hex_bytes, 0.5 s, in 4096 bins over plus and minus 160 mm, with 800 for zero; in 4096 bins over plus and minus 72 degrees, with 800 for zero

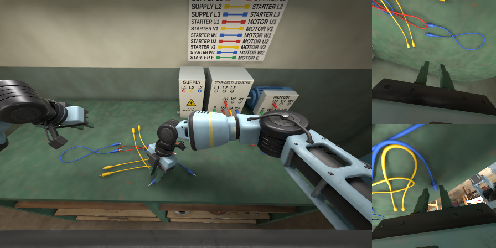R -123 496 195, -34 86 -38, 73 -1 -68, 26. L -378 339 319, -9 87 49, -98 1 -21, 25. Base. Head 0 46. Camera 1347, 0 72 70, 100 0 0

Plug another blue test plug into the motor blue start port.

81B8078A8800800800D8C800800800800800800C4D800800800800800
